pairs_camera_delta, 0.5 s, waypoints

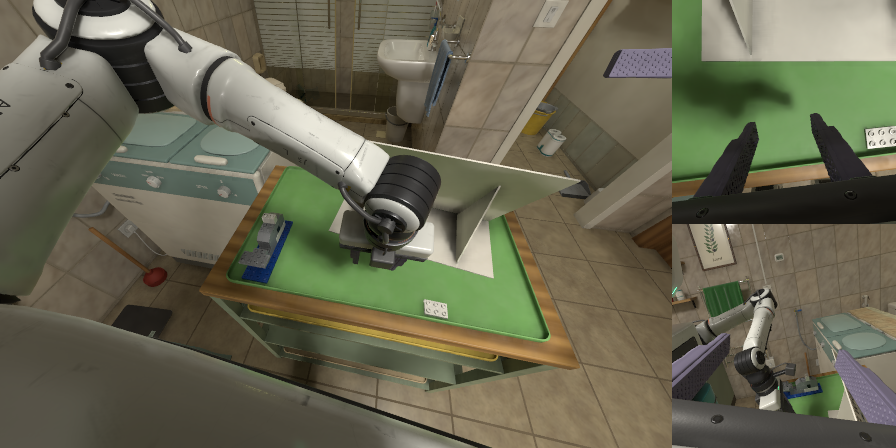R 294 -138 182, -97 -13 20, 24 -48 84, 128. L 79 75 462, 5 40 91, 98 15 -12, 64. Base. Head 15 50. Camera 499, 0 -64 -77

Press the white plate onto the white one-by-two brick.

R: position x=+0 y=+0 z=+0 rotation rx=+0.1 ry=-0.1 rz=-0.1 | L: position x=+132 y=+79 z=-9 rotation rx=-5.6 ry=-0.1 rz=+1.6 | base forward=+0 left=+0 turn_left=+0.0
